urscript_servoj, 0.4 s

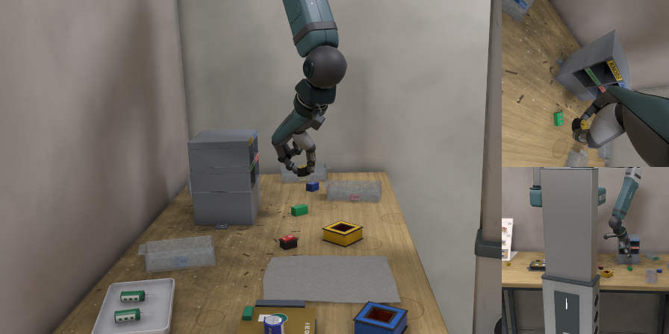R joints 37 79 127 -62 -42, 312 -204 107, -16 -38 -91, 99 -8 -14, 9, tips 15 30 124, 15 63 125, 7 45 63. Torso joints 941. Base. Camera -73 813 386, 43 -87 -24, -90 -43 -6
servoj([0.6460, 1.3785, 2.2208, -1.0779, -0.7316])
rq_move(231)
set_thumb([0.015, 0.030, 0.124])
set_index([0.015, 0.063, 0.125])
set_middle([0.007, 0.045, 0.063])
set_torso([0.941])
set_base([0.000, 0.000, 0.0000])

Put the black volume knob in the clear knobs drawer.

servoj([0.8193, 1.3337, 2.0377, -0.8224, -0.8741])
rq_move(255)
set_thumb([0.015, 0.040, 0.121])
set_index([0.016, 0.053, 0.122])
set_base([0.000, 0.000, -0.0005])
